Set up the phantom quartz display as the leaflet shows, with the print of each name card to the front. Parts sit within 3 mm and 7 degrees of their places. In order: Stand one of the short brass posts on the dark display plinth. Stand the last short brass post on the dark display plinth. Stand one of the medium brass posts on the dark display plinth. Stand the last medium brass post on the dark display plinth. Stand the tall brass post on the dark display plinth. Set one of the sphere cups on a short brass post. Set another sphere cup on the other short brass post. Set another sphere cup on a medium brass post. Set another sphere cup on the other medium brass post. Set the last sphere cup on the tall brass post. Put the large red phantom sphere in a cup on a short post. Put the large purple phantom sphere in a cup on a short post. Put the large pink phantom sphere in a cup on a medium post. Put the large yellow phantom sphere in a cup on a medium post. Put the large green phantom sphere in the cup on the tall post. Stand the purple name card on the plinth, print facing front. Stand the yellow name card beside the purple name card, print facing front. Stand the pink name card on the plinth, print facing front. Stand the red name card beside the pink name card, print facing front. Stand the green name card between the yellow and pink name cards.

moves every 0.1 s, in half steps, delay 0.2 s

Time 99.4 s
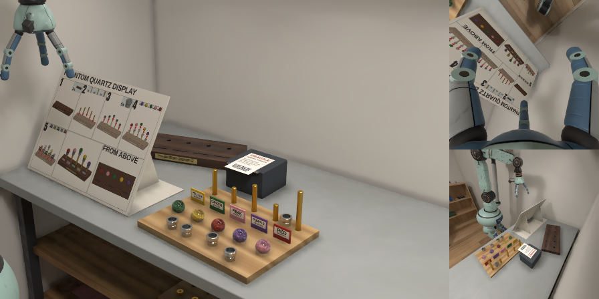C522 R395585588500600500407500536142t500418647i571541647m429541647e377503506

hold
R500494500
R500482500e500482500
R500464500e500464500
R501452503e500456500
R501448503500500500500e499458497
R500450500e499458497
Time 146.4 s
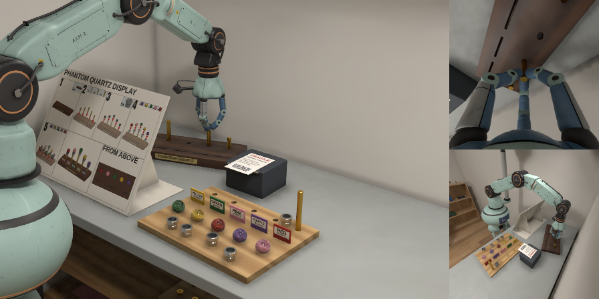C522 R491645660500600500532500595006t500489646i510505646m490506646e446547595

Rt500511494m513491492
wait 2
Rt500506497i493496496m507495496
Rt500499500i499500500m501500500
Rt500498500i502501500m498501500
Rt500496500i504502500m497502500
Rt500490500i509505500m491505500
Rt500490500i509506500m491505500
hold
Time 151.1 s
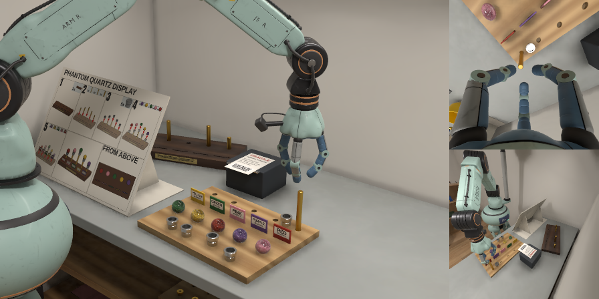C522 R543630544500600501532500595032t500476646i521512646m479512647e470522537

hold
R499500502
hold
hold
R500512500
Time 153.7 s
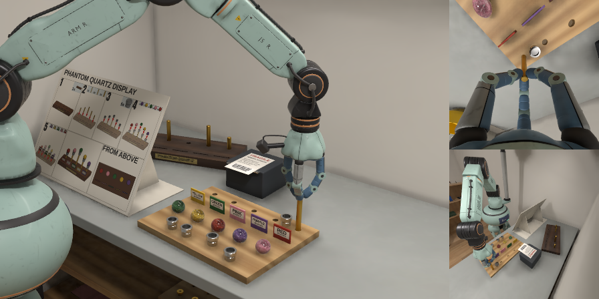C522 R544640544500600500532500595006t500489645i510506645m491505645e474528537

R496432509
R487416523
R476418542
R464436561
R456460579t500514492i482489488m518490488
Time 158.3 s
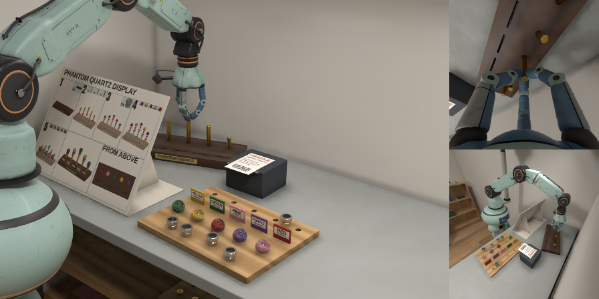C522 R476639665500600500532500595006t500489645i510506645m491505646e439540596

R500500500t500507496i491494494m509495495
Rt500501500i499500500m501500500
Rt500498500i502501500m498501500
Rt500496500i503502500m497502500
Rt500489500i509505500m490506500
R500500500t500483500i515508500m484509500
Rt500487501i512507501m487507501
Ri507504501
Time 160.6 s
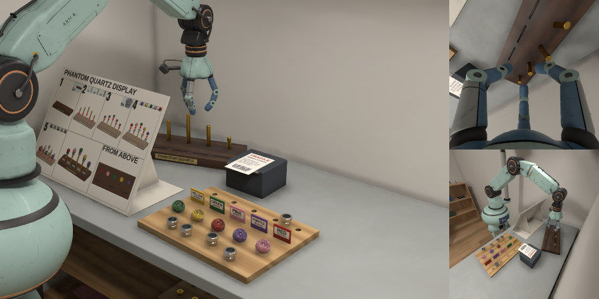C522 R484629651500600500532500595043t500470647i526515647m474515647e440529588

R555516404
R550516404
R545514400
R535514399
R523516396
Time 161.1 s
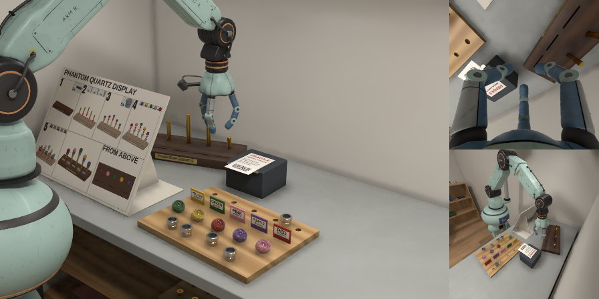C522 R498633624500600500532500595043t500470647i526515647m474515647e447521576

R511518392
R498516393
R482516394
R468516394
R460516399
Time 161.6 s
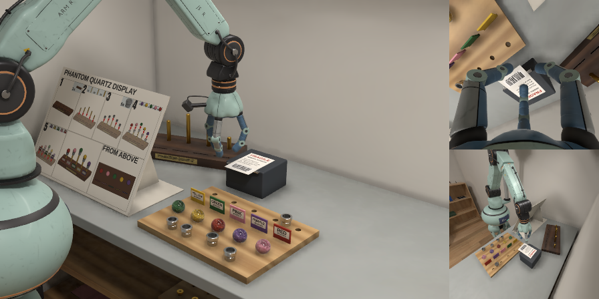C522 R501637595500600501532499595043t500470647i526515647m474515647e451514564

R452514402
R446514404
R443514406
R443516406
R445516407
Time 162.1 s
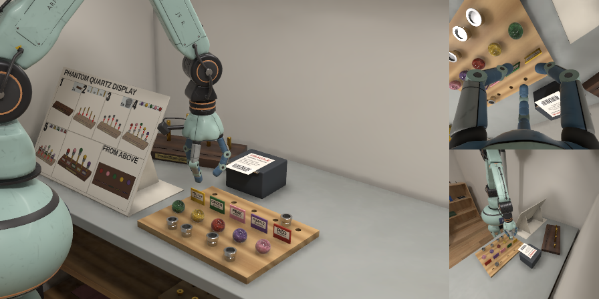C522 R488642568500600501532499595043t500470647i526515647m474515647e448505553

R452518415
R458522429
R472528451
R485534475
R494530490
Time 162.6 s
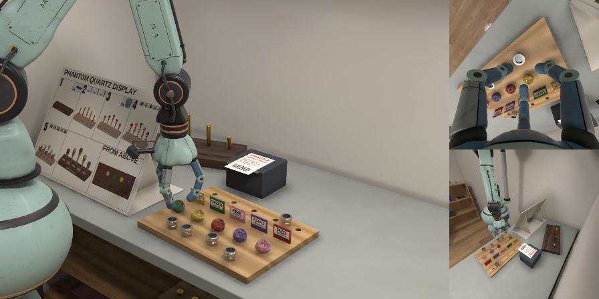C522 R475647546500600501532499595043t500470647i526515647m474515647e448502544

hold
hold
hold
R500500500500502500500
hold
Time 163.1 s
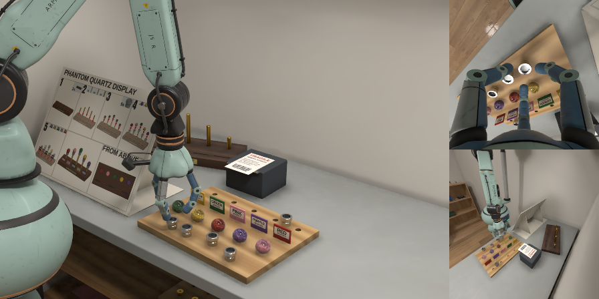C522 R474652544500600500532500595043t500470647i526515647m474515647e452505544

hold
R499516502
R500530504
R501530503
R499524502
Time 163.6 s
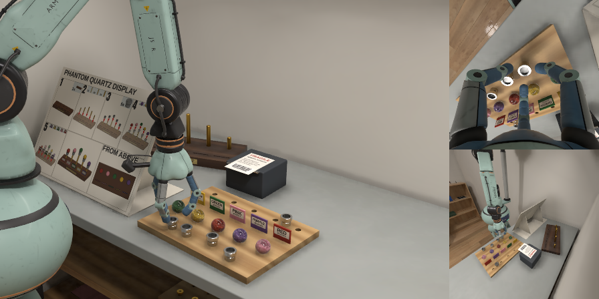C522 R473654544500600500533500594043t500470647i526515647m474515647e453507544

R500514500
hold
R500500500
hold
hold
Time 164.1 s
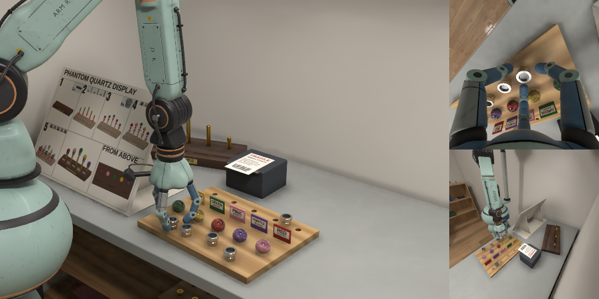C522 R474658544500600500533500594043t500470647i526515647m474515647e458511546

Rt500506500i494497500m506497500
Rt500505499i496498499m504498499
Rt500514495i483490493m518490493
Rt500505500i495497500m505498500
Rm502499501
Rt500505498i493496497m508496497
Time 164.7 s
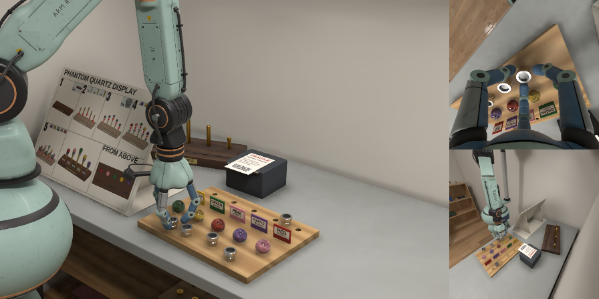C522 R474658545500600500533500594028t500478645i519511645m481511645e458511546

Rt500518490i477487485m523486485
Rt500526484i469482475m531482475
R500496500t500524486i472484479m528483479
R502478501t500524485i472483479m528483478
R503456504t500526483i474481478m526481478
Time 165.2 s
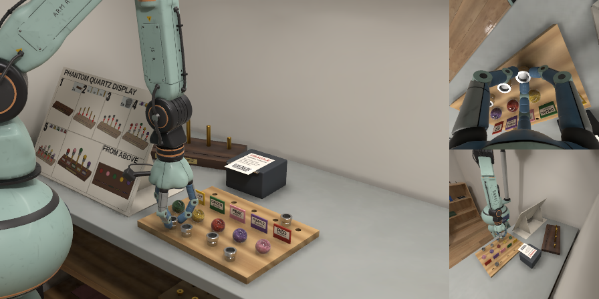C522 R474658545500600500533500594020t500481645i515509644m486509644e458511546

R506432510t500528483i476480479m524479479
R513418519
R528422535t500529482i476479479
R544436552m523478479
R558462570
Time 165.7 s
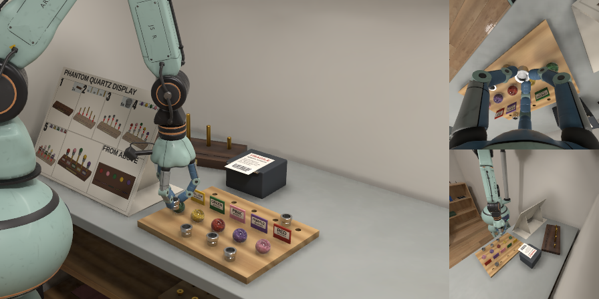C522 R475645547500600500533500594018t500479645i512510643m489510643e446501543

R564486579
R568498585
R567502587i477479480
R561502586t500529481m522478480
R554502592
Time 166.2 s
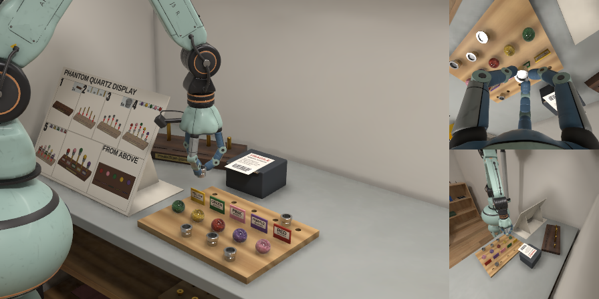C522 R491635566500600499533501594018t500479645i512510643m489510643e445502549

R540502597
R525502605t500530481i478479481
R505502606
R484502603i479479482m521478481
R463502600
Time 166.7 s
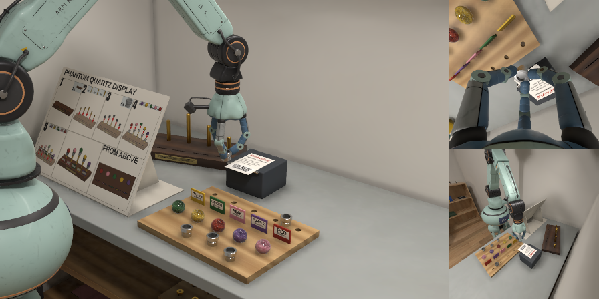C522 R504635592500600499533501594018t500478645i512509643m488509643e451512561

R449502593
R438502588
R432500583t500531480i480479482m520478482
R428500581
R429500584
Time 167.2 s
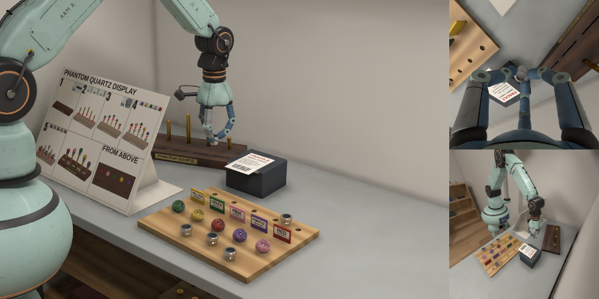C522 R494636618500600499533501594018t500478645i512509643m488509643e447518573

R430502582i481479483
R427502583
R431502580m519478482
R431502580
R430502582t500532479i482479484m518477483
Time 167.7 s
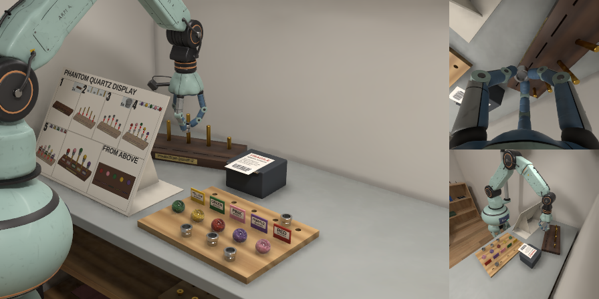C522 R474636642500600499533500594018t500478645i512508643m488509643e437521584

R431502580
R431502580
R433504576
R445510565
R456516550i483478485m518477484
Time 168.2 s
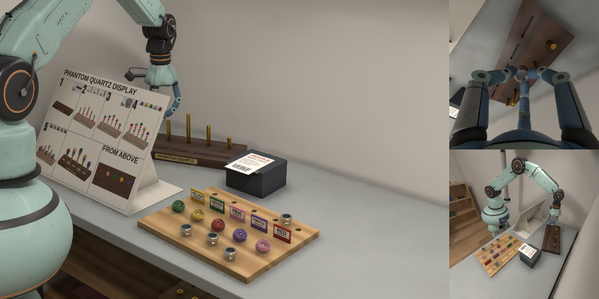C522 R455637664500600499533501594018t500478645i512508643m488508643e428530596

R475524528
R490530511
R498520504
R500506500
Rt500532478i483479484m517477483
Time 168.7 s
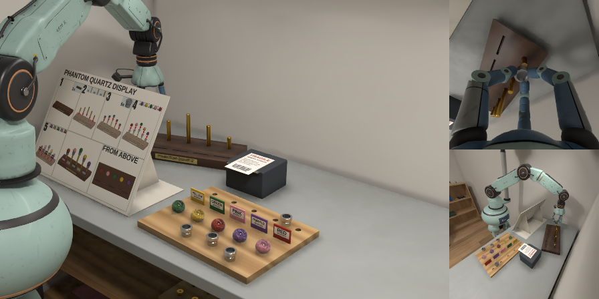C522 R446642676500600499533500594018t500478645i513507644m488508644e424539603

hold
hold
R503508504i483479485m516476484
R504516506
R503516504
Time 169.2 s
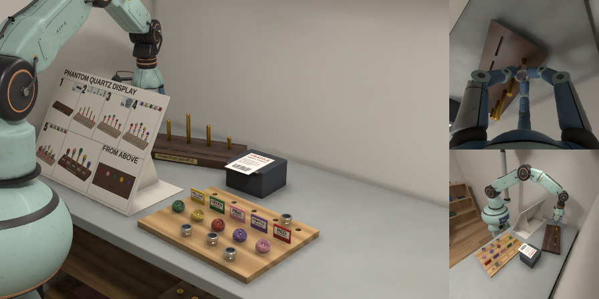C522 R446643676500600500533500594018t500479644i514507644m487508644e424539603

R500514500
R500512500i481479484m521479482
R500512500
R500512500
R500512500
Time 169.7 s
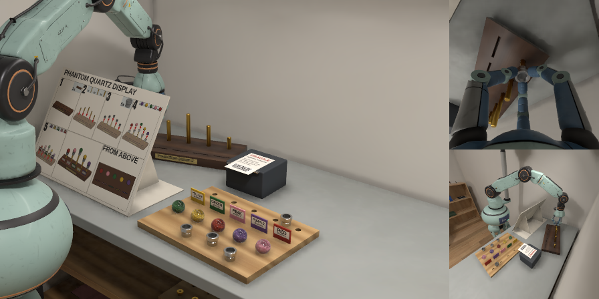C522 R446647676500600500533500594020t500480644i515507645m484506645e424543604

hold
hold
Ri481479483m522479481
hold
Rt500524486i483487489m517484487
Rt500509496i495494497m506494497
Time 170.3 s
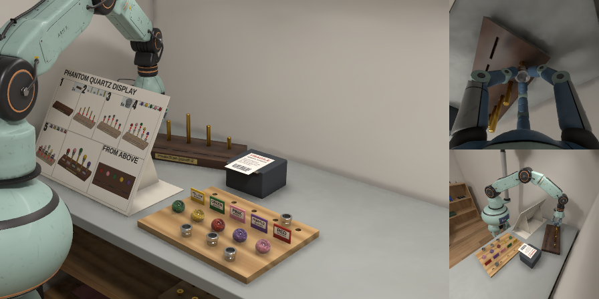C522 R446649676500600500533500594020t500480643i515507645m484506645e425544605

Rt500499500i501500500m499500500
Rt500497500i503501500m498501500
Rt500496500i504502500m496502500
Rt500492501i510506500m491506500
Rt500491502i509506501m492506501
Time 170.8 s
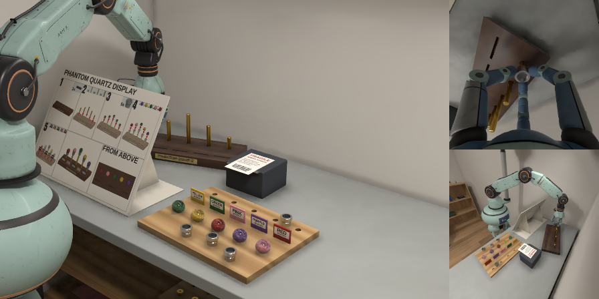C522 R446649676500600500533500594025t500477644i517509645m482508646e425544604

Rt500496502i506504501m495505501
Rt500500501i502502501
Rt500502501
R499498497
R499494497
R499488497
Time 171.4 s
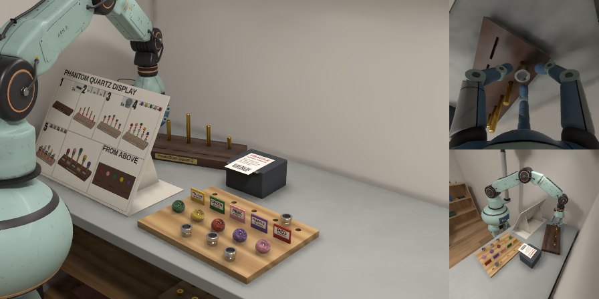C522 R446649676500600500533500594043t500470646i526514646m474514647e425544604

R500472496
R503452495
R515440487t500499500
R533436473
R555454455
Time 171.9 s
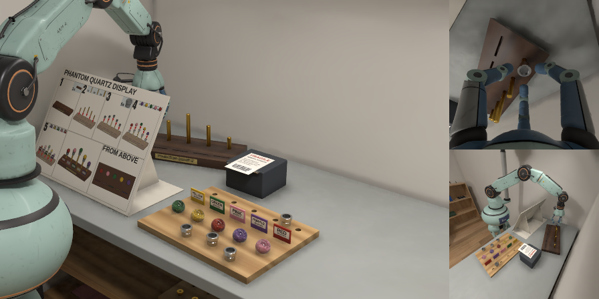C522 R446643675500600500533500594043t500471647i526515646m474514647e424539603

R572474441
R580492434
R582500430
R583506429
R585506429
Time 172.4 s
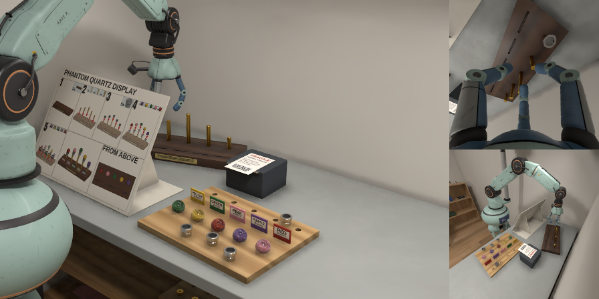C522 R462632662500600500533500594043t500470647i526515646m474514647e431528593

R585508429
R582506430
R583506429
R579506427
R571508421
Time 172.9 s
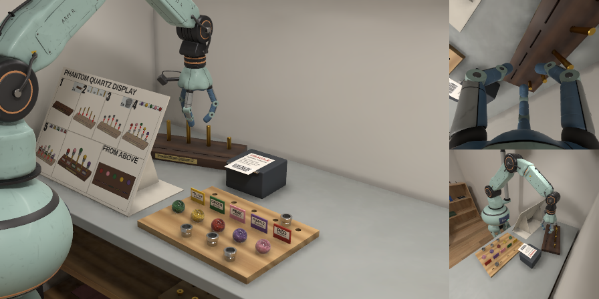C522 R484634642500600500533500594043t500470647i526515646m474514647e442524584

R564506411
R549506406
R537508398
R517508395
R500506394
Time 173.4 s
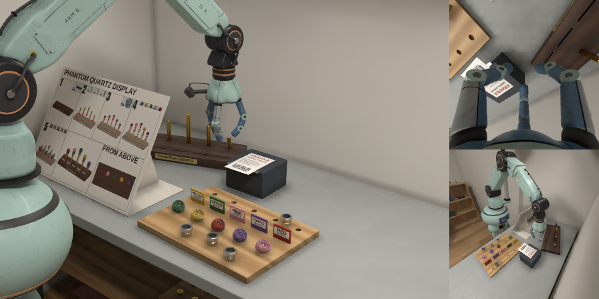C522 R503636619500600500533500594043t500470647i526515646m474514647e451522573

R486506394
R475506395
R468506396
R465506397
R463506396
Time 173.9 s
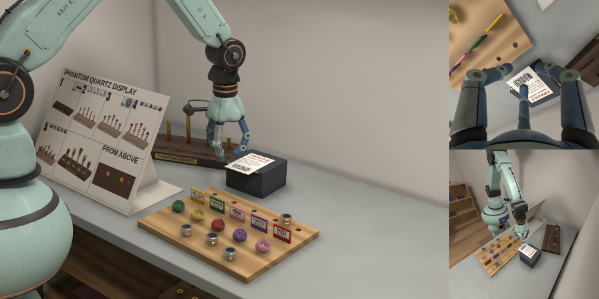C522 R502638590500600501533499594043t500470647i526515646m474514647e451512560

R464506399
R464506399
R462506398
R462508398
R463516401497498501500
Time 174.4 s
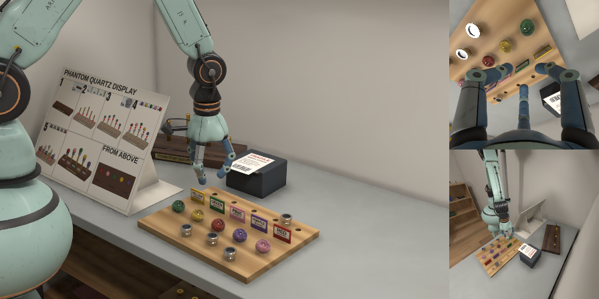C522 R491640562500600501533499594043t500470647i526515646m474514647e448504548

R472528416
R477538436
R487544463
R495544487
R499528497
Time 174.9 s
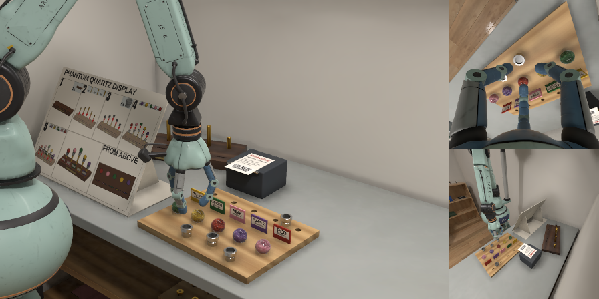C522 R482646538500600500532500595043t500470647i526515646m474514647e451503538

hold
hold
hold
hold
R499514502
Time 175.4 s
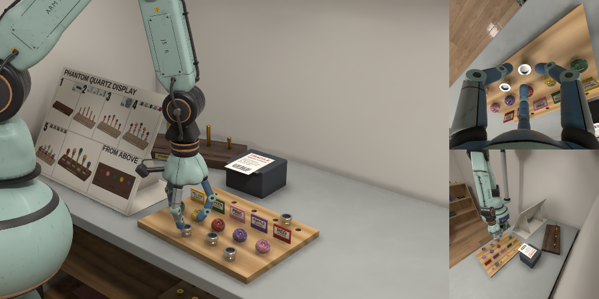C522 R482652536500600500532500595043t500470647i526515646m474514647e456507538

R499528502
R502530501
R502522501
R500512500
hold
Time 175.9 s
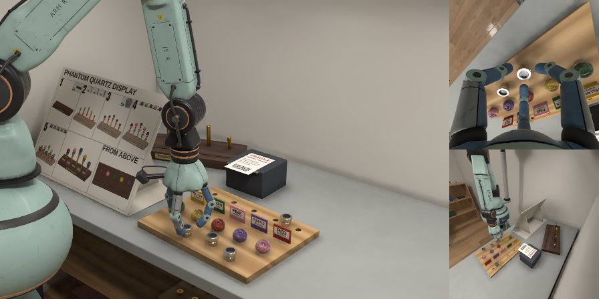C522 R482657536500600500532500595043t500470647i526515646m474514647e460511539

hold
hold
Rt500512500i490494500m510495500
Rt500508498i490495497m510495497
Rt500504500i497499500m503498500
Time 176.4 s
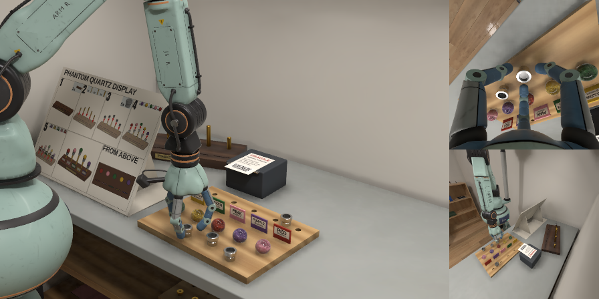C522 R482658536500600500532500595043t500470647i525514646m475514647e461512539

Rt500504500i497498500m504498500
Rt500503501m502499502
Rt500504500m503498500
Rt500509496i490494495m511493494
Rt500519490i478487486m523487485
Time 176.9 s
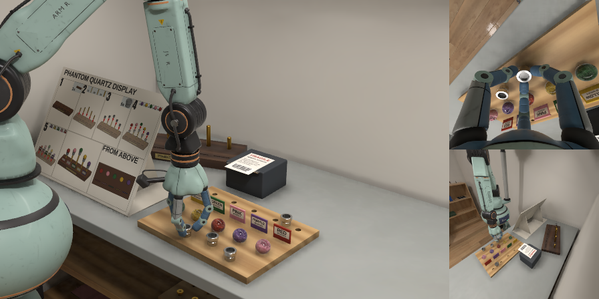C522 R482658536500600500532500595025t500480647i518510646m482510647e461512539

R500490500t500520488i475486483m525485482
R501468503t500517491i478487486m522487486
R503444508t500516492i479488487m520488488
R505424513i478487486m521491487
R512420530i477486485m522494488
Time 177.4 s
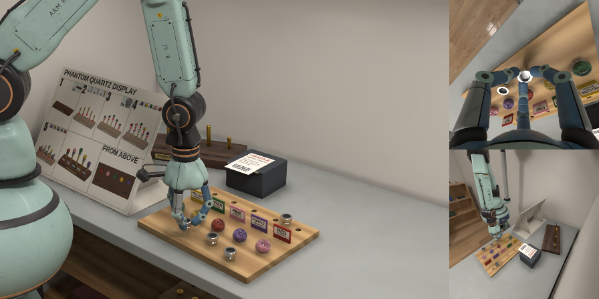C522 R482653537500600500532500595020t500483645i517510646m484506645e458509539

R521428550
R529450569
R535474585i479486486m523495488
R539490596502500501500
R539500600
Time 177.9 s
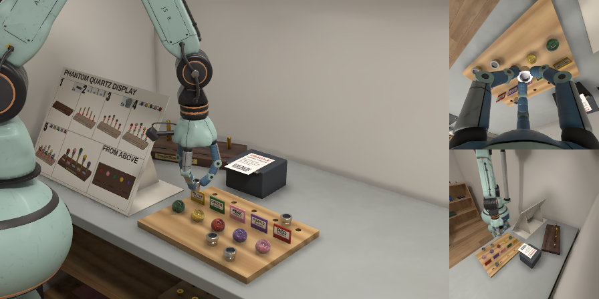C522 R487636550500600499532501595020t500483645i517510646m484506645e444499541

R537502599
R536502601
R531504601i475488486m520493489
R530504601
R525502601
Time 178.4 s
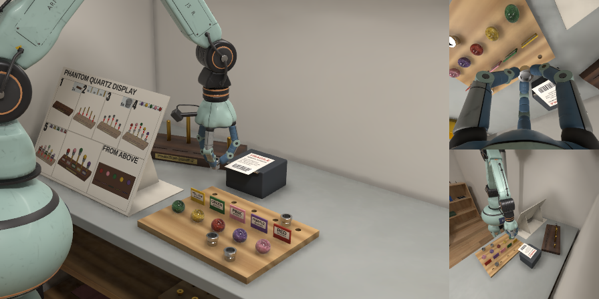C522 R498635577500600499532501595020t500483645i519509646m486508645e448505553

R520502602
R517502603t500513493i475488485m519494489
R515502604
R511504603
R507504607
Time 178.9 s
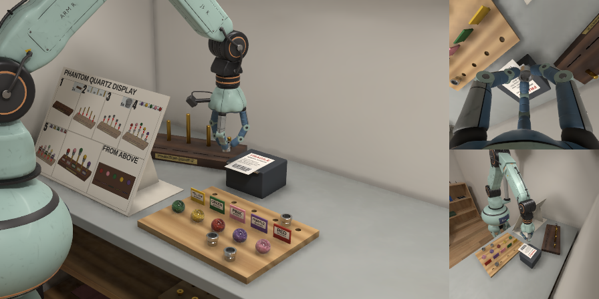C522 R504636605500600499532501595020t500484645i519509646m486509645e452516566

R503502606
R502502603
R501504605t501513494i474489485
R500506602
R499508590
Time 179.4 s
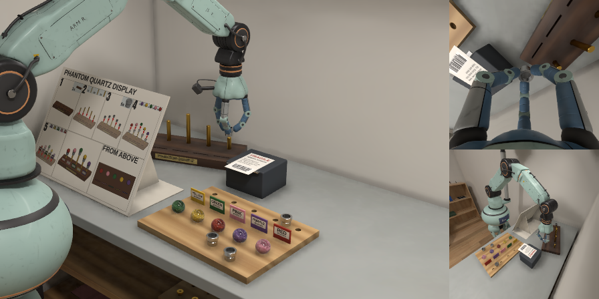C522 R506636635499600499532501595020t500484645i519509646m486509645e453531580

R501512573t501512494
R501520549t501511494m519494490
R500530524t501511494
R501526507t501510494i475489485m519495490
R502512501t501510495
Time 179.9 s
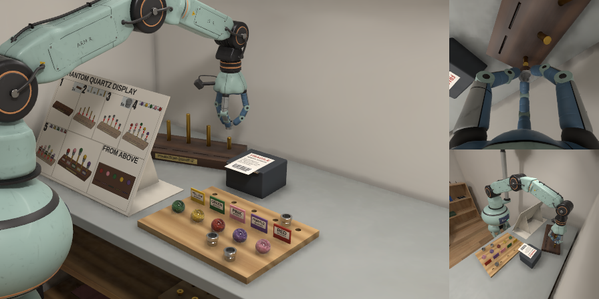C522 R506640654500600499532501595020t500484645i519510646m486509645e454551591

hold
Rt501512494i471487481m521494489
hold
Rt501512494i473488483
hold
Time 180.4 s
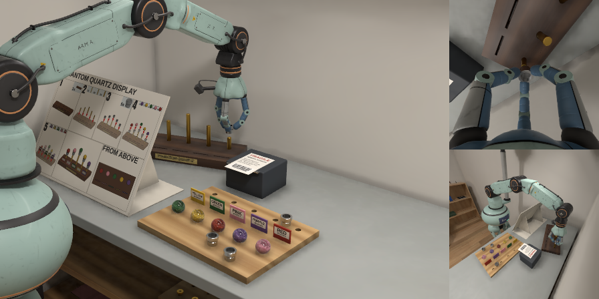C522 R506643655500600500532500595020t500484645i518510646m486509645e454554591

R501500498502500501500
R502504496505500503500t501511495
R502508496507500503500t501511495
R501508494507500503500t501511495
R500508496505500503500t501511495
R501510498t501511495m520494489
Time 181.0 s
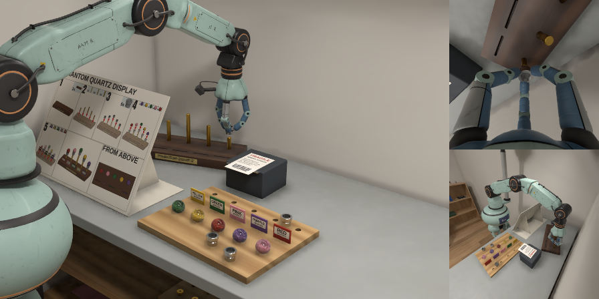C522 R507644654498600503532497595020t500484645i518510646m486509645e455553590

R500512500t501510495m520495490
R500512500t501510495i474489484
R498512499t501510495m519495490
R500514500t501510495
R500510500t501509496
